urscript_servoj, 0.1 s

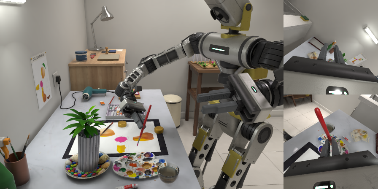R joints 60 31 -77 77 -55 51 73, 479 8 142, -7 87 -49, 84 32 44, 8. L joints 109 101 -111 117 -103 5 -143, 497 396 386, 96 -28 -10, -20 -86 47, 22. Torso joints 426. Base. Camera 812 762 572, -38 -86 -34, -91 40 0
servoj([1.0410, 0.5428, -1.3460, 1.3438, -0.9662, 0.8867, 1.2723]) # right
rq_move(236) # right
servoj([1.9042, 1.7605, -1.9373, 2.0437, -1.7912, 0.0910, -2.4981]) # left
rq_move(204) # left
set_torso([0.426])
set_base([0.000, 0.000, 0.0000])

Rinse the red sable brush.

servoj([1.0733, 0.4221, -1.3903, 1.3398, -1.0127, 0.8372, 1.3405]) # right
rq_move(254) # right
servoj([1.9037, 1.7603, -1.9375, 2.0438, -1.7905, 0.0898, -2.4990]) # left
set_base([0.000, 0.000, 0.0003])
